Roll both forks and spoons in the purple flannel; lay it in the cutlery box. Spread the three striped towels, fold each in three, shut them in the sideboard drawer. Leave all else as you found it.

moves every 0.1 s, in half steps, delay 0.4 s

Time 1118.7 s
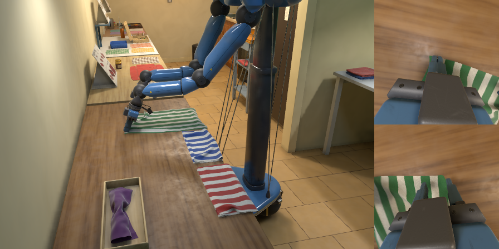C525 R416681681460591492481500598048e513624717 L415686626460591492480500598003e517615628

R502514497
R502516497
R501516498
R500512500
R500508500
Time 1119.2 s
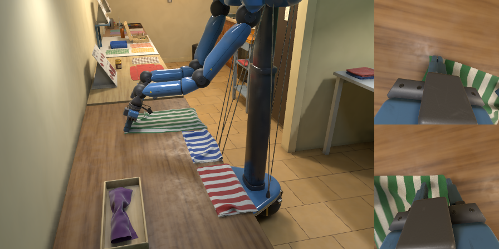C525 R417683681460591492481500598048e513624717 L415686626460591492480500598003e517615628

R500506500
R500506500
hold
hold
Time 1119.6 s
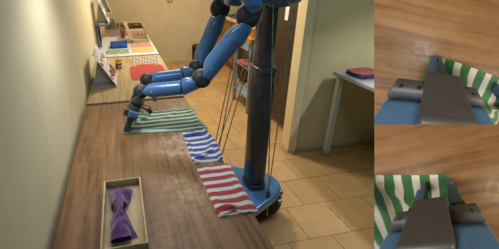C525 R417686680460591492481500598048e513624717 L415686626460591492480500598003e517615628

R500506500501498498496
hold
R500506500498500499500
hold
R500506500500500500505
R500506500500500500505
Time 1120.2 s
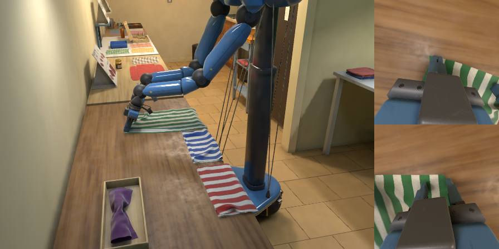C525 R417686680460591492480500598048e513624717 L415686626460591492480500598003e517615628

R500506500500500500505
R500506500500500500505
R500506500500500497505
R500506500500500497505
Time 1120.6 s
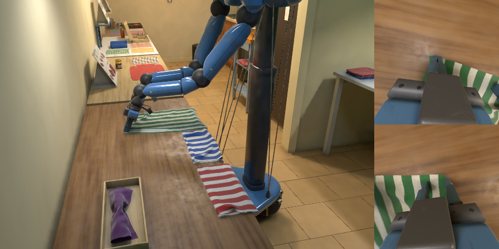C525 R417686680460591492480500598039e513624717 L415686626460591492480500598003e517615628

R500506500500500500505
R501506498500500500505
R501506498500500500505
R500506500500500500505
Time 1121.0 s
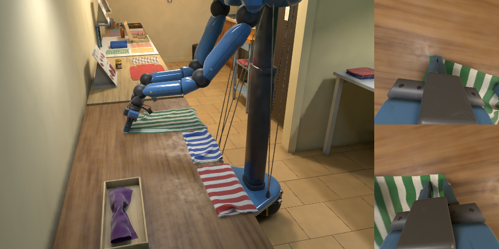C525 R417686680460591492480500598030e513624717 L415686626460591492480500598003e517615628

R502506501500500497505
R502506501500500497505
R502506501500500500505
R500506503500500500505
